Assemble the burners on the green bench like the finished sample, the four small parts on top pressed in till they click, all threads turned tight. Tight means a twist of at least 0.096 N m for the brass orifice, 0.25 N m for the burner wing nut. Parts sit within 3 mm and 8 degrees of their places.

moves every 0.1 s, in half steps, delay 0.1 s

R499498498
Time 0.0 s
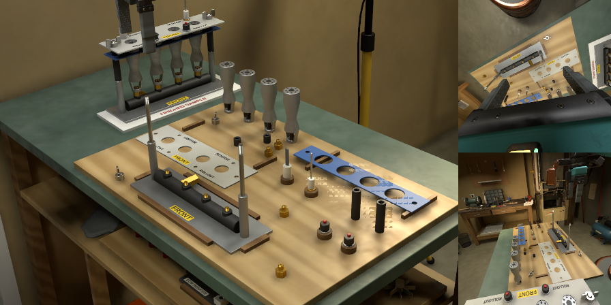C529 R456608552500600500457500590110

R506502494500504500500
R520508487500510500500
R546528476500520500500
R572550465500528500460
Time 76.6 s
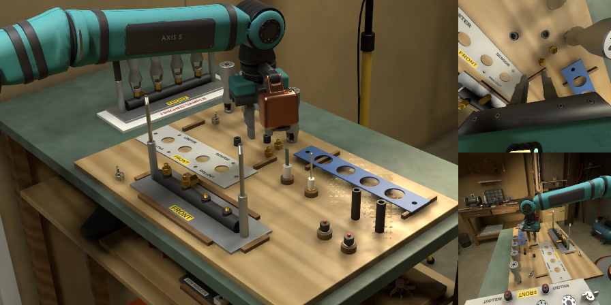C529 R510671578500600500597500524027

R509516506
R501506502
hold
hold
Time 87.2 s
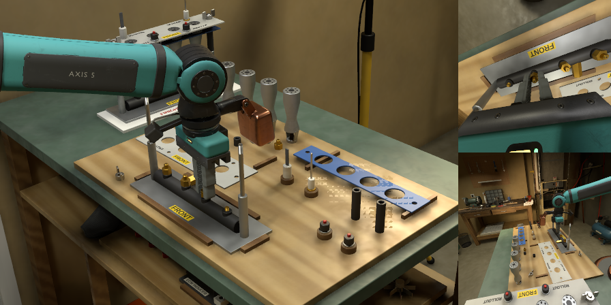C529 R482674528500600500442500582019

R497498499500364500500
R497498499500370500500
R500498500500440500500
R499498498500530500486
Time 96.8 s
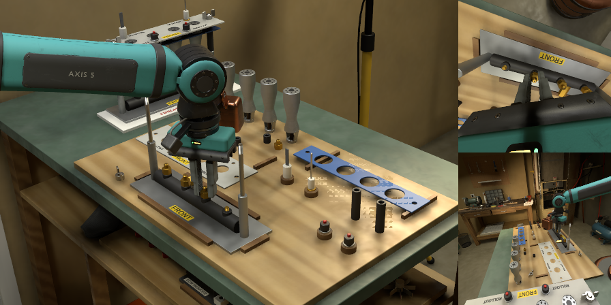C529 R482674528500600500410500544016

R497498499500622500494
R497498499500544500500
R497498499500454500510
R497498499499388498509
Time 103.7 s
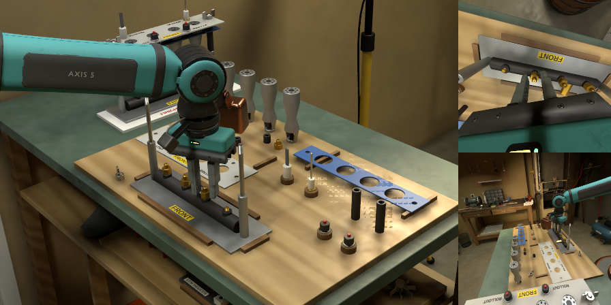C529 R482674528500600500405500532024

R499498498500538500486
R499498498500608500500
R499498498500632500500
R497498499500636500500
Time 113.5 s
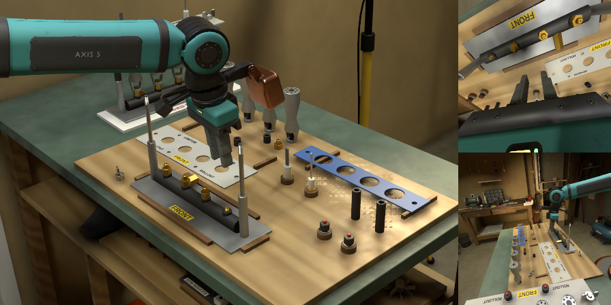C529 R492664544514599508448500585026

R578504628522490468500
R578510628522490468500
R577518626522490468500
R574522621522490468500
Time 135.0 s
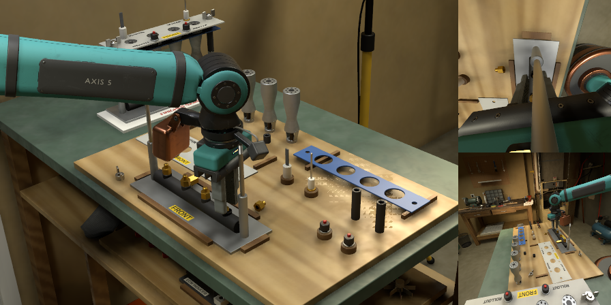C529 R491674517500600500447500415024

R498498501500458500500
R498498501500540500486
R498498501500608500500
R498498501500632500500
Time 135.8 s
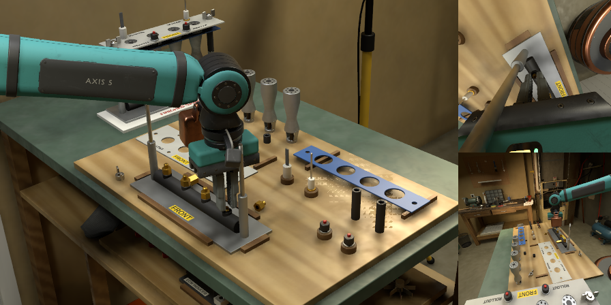C529 R491674517500600500406500467010

R498498501502392499500
R498496501502368499500
R498498501500364500500
R499498498499374498500
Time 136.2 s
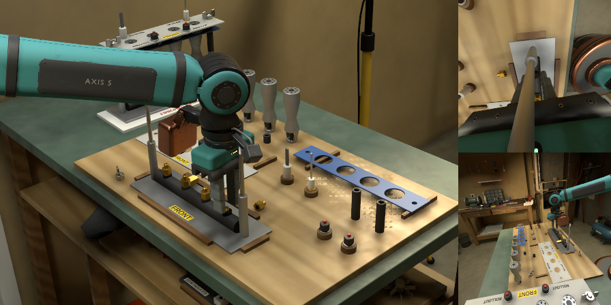C529 R491674517500600501440500420024

R499498498500448500500
R497496499500538500486
R498498501500608500500
R498498501500632500500
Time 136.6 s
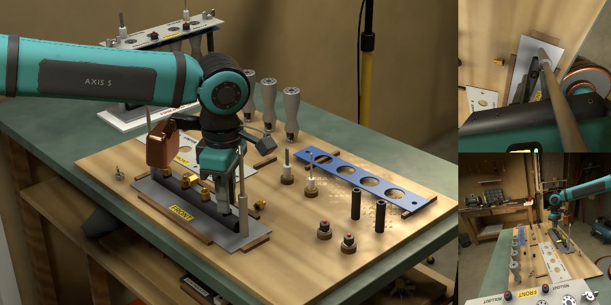C529 R491674517500600500458500409011

R497498499500636500500
R497496499500630500500
R497498499500580500500
R498498501500520500500
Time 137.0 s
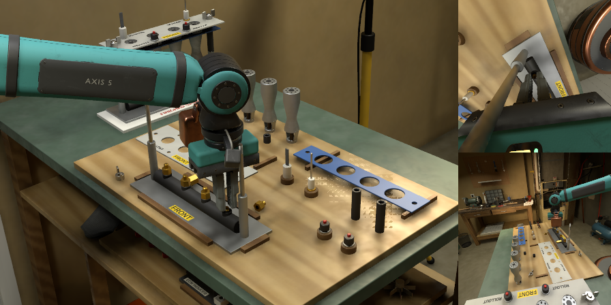C529 R491674517500600500405500468010

R498498501500474500500
R498498501500458500500
R497498499500454500500
R497498499500452500514
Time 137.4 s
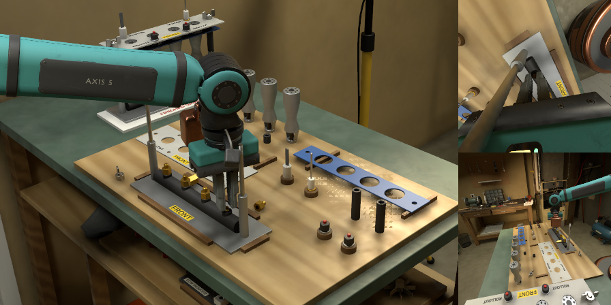C529 R491674517500600500409500458010

R497496499500430500500
R498496501502400499500
R498498501502376499500
R499498498500372500500
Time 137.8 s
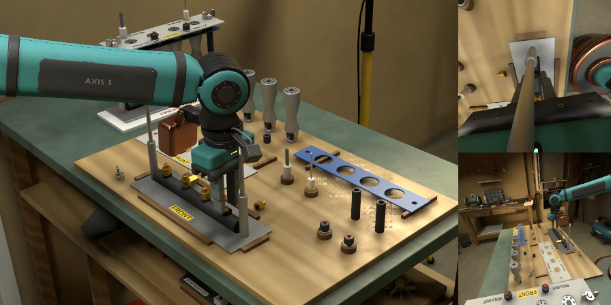C529 R491674517500600500439500421024

R499498498499440498500
R499498498500530500486
R498498501500604500500
R498498501500630500500
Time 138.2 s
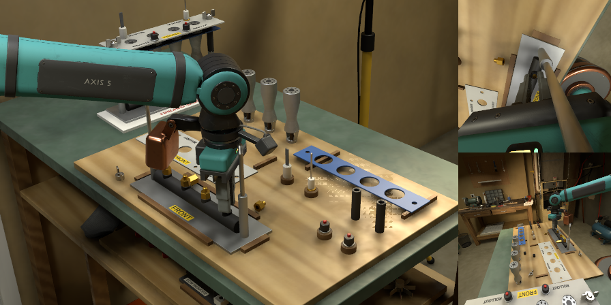C529 R491674517500600500460500409010

R498498501500636500500
R497496499500632500500
R497496499500586500500
R497496499500526500500
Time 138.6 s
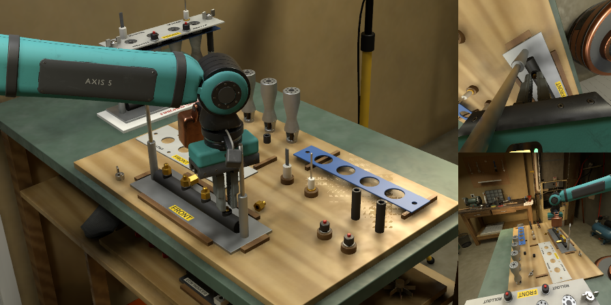C529 R492674517500600500406500467010

R497498499500478500500
R497498499500458500500
R498498501500454500500
R498498501500454500514
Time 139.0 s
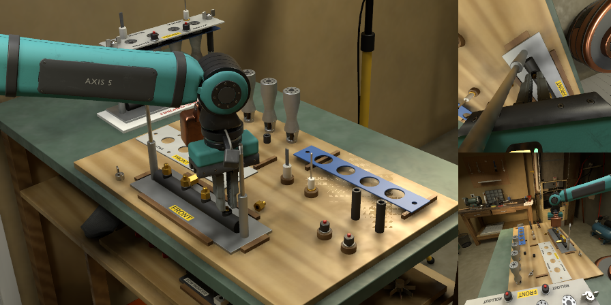C529 R491674517500600500409500458010

R498498501500434500500
R497498499500404500500
R497498499500378500500
R497498499500370500500
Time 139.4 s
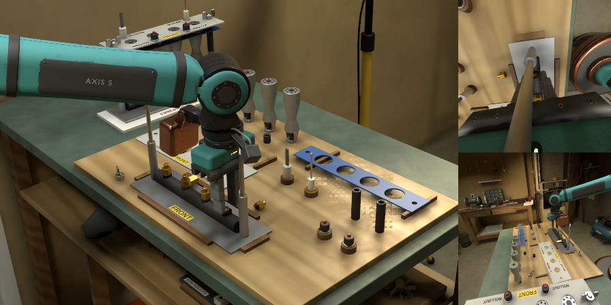C529 R491674517500600500437500422024

R498498501500430500500
R498498501500520500486
R498496501500598500500
R499496498500630500500
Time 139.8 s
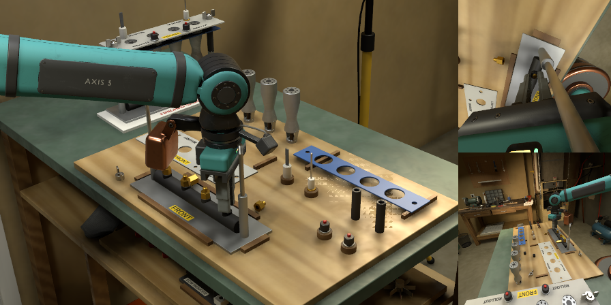C529 R491674517500600500461500408010

R499496498500636500500
R497498499500634500500
R498498501500602500500
R498498501499558498500
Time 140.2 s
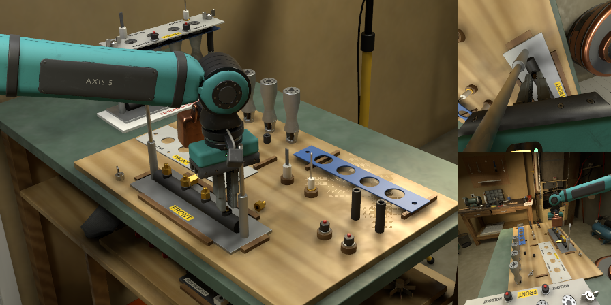C529 R492674517500600500410500457010

hold
hold
R497498499
R497498499502500499514
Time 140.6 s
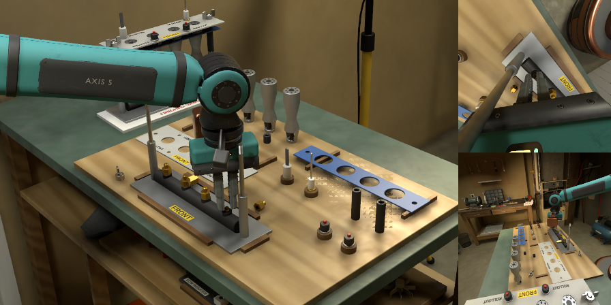C529 R492674517500600500402500481010

hold
hold
R498498501500478500500
R498498501500442500500
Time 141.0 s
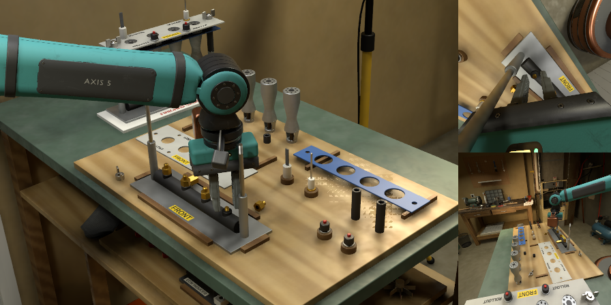C529 R491674517500600500402500481024

R498498501500412500500
R497496499500400500500
R497496499500398500500
R497496499500398500500
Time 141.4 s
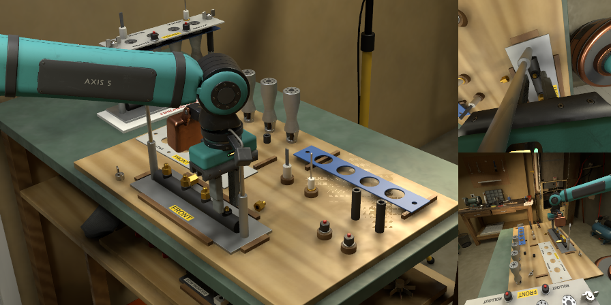C529 R491674517500600500424500435024

R498498501500396500500
R498498501500400500500
R500498500498456501500
R499498498498536501486
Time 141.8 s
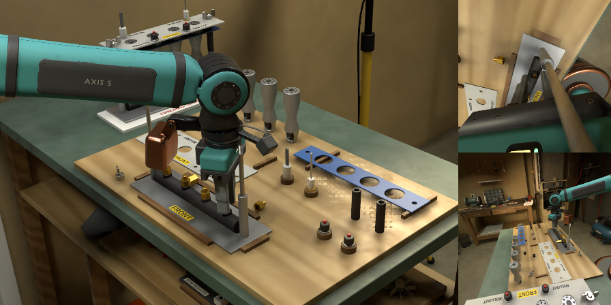C529 R491674517500600501476501403024

R497498499500602500500
R497498499500630500500
R497498499500636500500
R498498501500634500500
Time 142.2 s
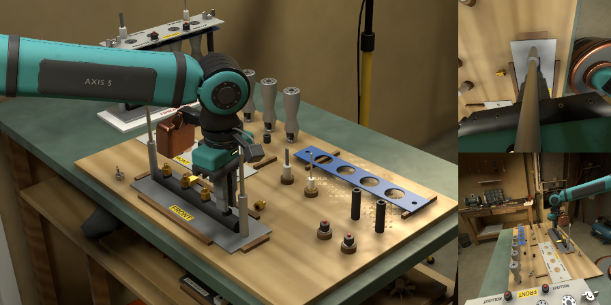C529 R491674517500600500428500431010

R498498501499570498500
R497496499499480498514
R497496499500424500500
R497498499500422500500
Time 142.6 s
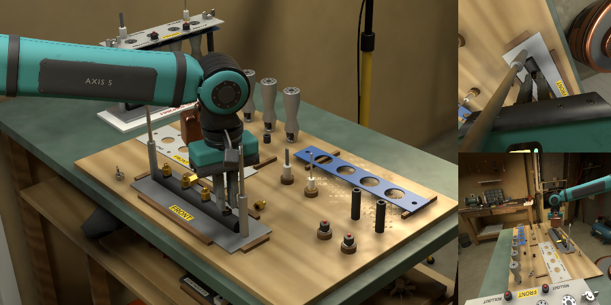C529 R491674517500600500411500455010

R498498501500442500500
R498498501500452500500
R498496501500456500500
R499498498500456500500
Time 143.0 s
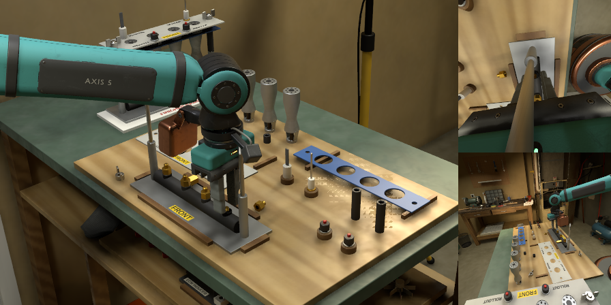C529 R491674517500600500434500425024

R497498499500438500500
R497498499500408500500
R498498501500438500500
R498498501500516500486
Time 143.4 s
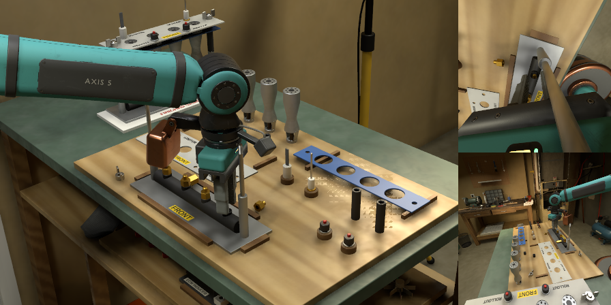C529 R491674517500600500471500404024

R498498501500592500500
R497498499500628500500
R497496499500636500500
R499498498500636500500
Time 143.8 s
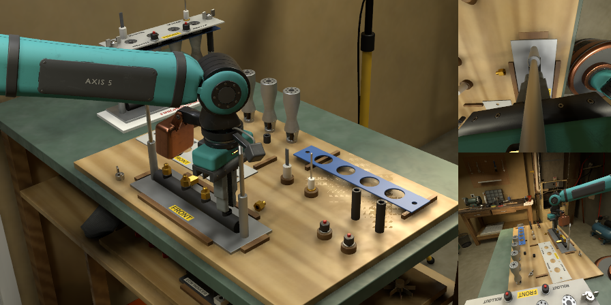C529 R491674517500600500437500422010

R500498500500578500500
R497498499502488499514
R497496499502428499500
R497496499502422499500
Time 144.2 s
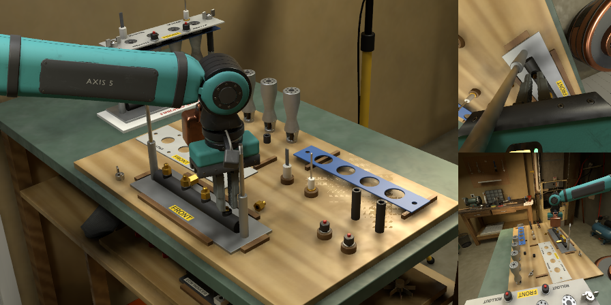C529 R491674517500600500410500456022

R498498501499440498500
R498498501499452498500
R498498501500454500500
R497496499500456500500
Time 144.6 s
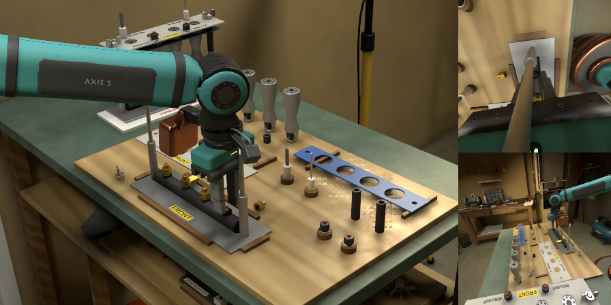C529 R491674517500600500433500426024

R497498499500440500500
R497498499500410500500
R498498501500432500500
R500498500500506500500
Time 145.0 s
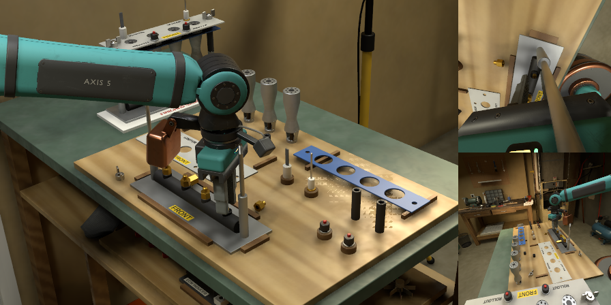C529 R491674517500600500470500405024

R498498501500584500486
R497498499500626500500
R497498499500636500500
R497496499500636500500
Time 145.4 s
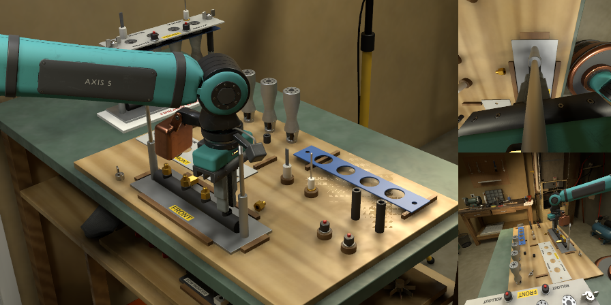C529 R491674517500600500431500428010

R498496501500604500500
R498498501500544500500
R498498501500490500500
R497498499500462500500
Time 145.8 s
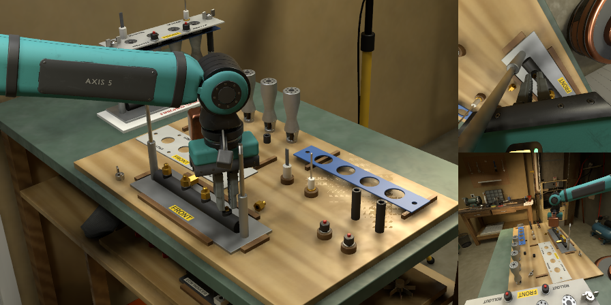C529 R491674517500600500404500473010

R497496499500454500500
R497498499500454500500
R500498500500440500514
R500498500500412500500
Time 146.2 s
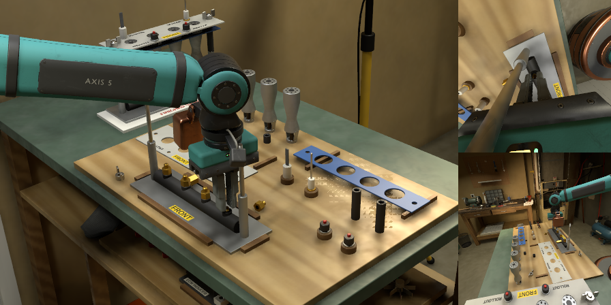C529 R491674517500600500413500451010

R498498501500384500500
R497498499500370500500
R497498499500408500500
R497498499500494500500
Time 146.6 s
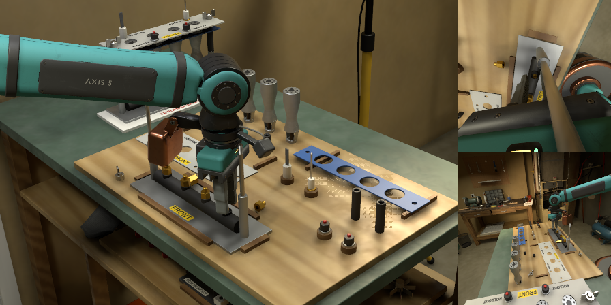C529 R491674517500600500467500405024

R498498501500576500486
R498496501500624500500
R498496501500636500500
R497498499500636500500
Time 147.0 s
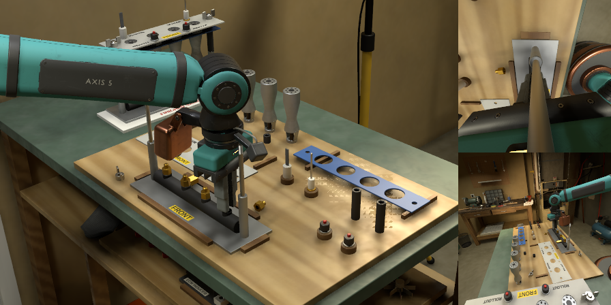C529 R491674517500600500432500426010

R497498499500608500500
R497498499500550500500
R497496499499494498500
R497498499499464498500
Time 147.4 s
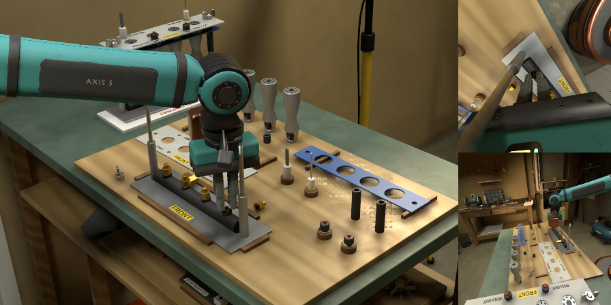C529 R491674517499600500403499474010

R497498499502456499500
R500498500500454500500
R500498500500442500514
R498496501500414500500
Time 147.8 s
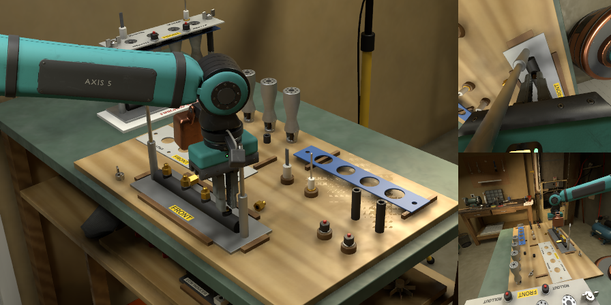C529 R491674517500600500414500448010

R497498499500388500500
R497496499500370500500
R498498501500400500500
R498498501500484500500
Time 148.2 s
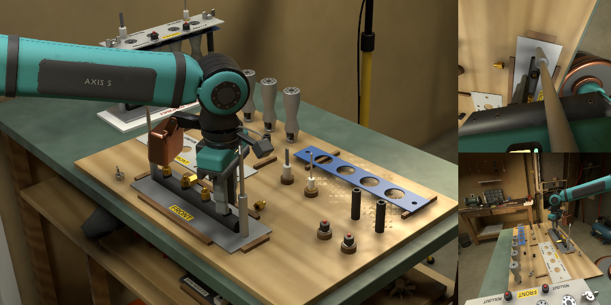C529 R491674517500600500466500406024

R498498501500570500486
R497498499500622500500
R497498499500636500500
R497498499500636500500
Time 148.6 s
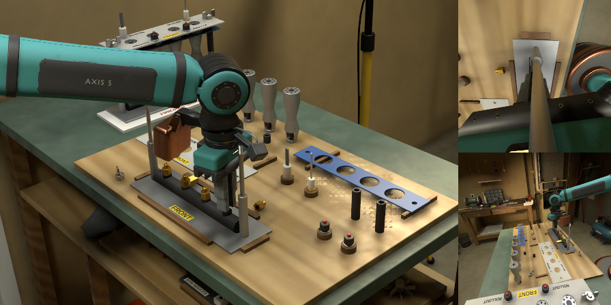C529 R491674517500600500434500425010

R497498499500618500500
R498496501500576500500
hold
hold
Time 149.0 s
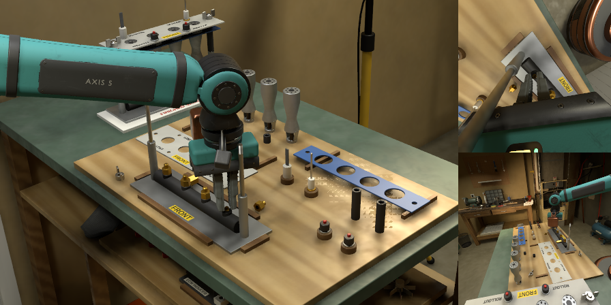C529 R491674517500600500402500480010

hold
R499498498500500500514
R499498498500498500500
R497498499500468500500
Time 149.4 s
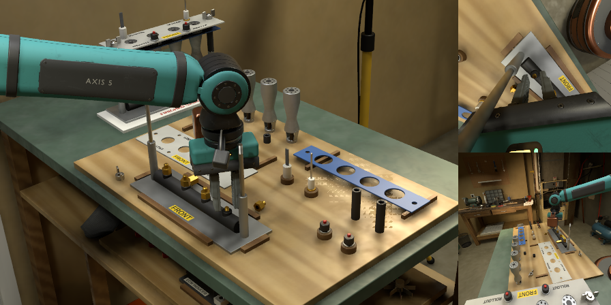C529 R491674517500600500402500481024

R497498499502432499500
R498498501502406499500
R498498501500398500500
R498498501499398498500
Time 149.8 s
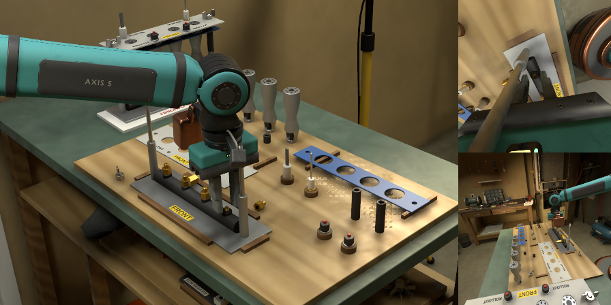C529 R491674517500600501413500451024

R497498499499396498500
R497496499500396500500
R497496499500410500500
R498498501500480500500
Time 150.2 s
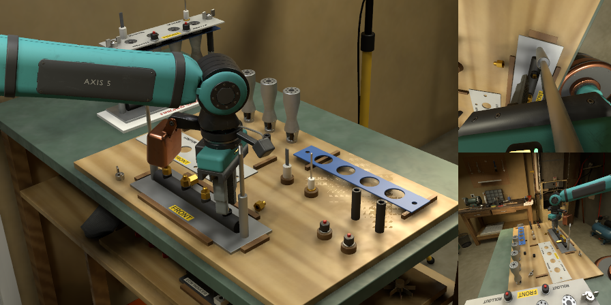C529 R491674517500600500467500406024

R498498501500558500486
R498498501500616500500
R499498498500634500500
R499498498500636500500
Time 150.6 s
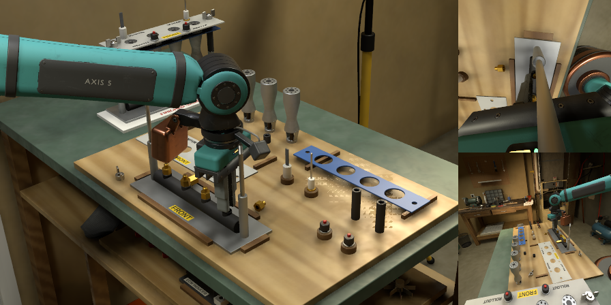C529 R491674517500600500438500421010

R497498499500620500500
R498498501500542500500
R497496499500454500514
R497496499500388500500
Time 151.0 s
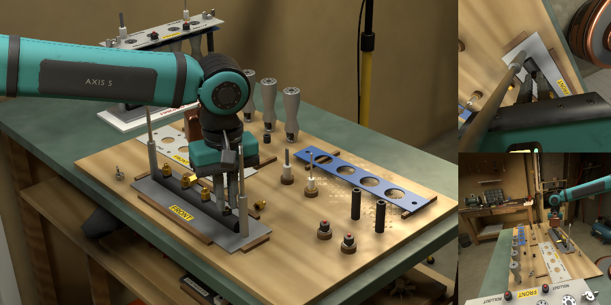C529 R491674517500600500405500468010

R497496499500368500500
R498498501500364500500
R498498501500380500500
R498498501500456500500
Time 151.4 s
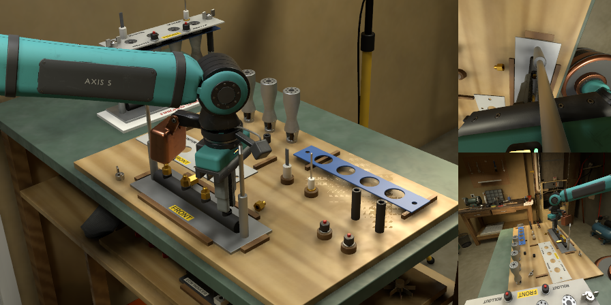C529 R491674517500600500451500413010

R497498499500546500486
R497498499500612500500
R497498499500634500500
R500498500500636500500
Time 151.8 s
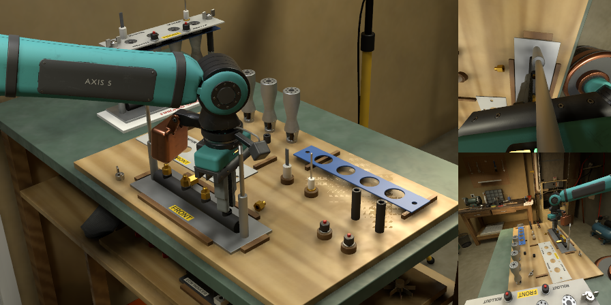C529 R491674517500600500438500421010

R500498500500620500500
R498498501500542500500
R497498499500454500514
R497496499502388499500
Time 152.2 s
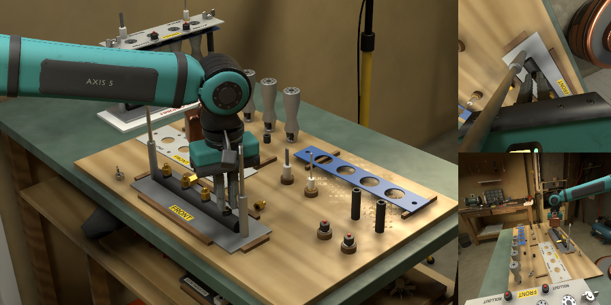C529 R492674517499600500407499464010

R497496499502368499500
R498498501500364500500
R498498501499380498500
R498498501500456500500
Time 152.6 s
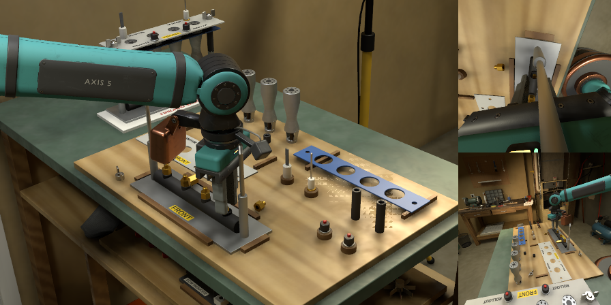C529 R491674517500600500460500408024

R497498499500546500486
R497498499500612500500
R497498499500634500500
R497496499500636500500
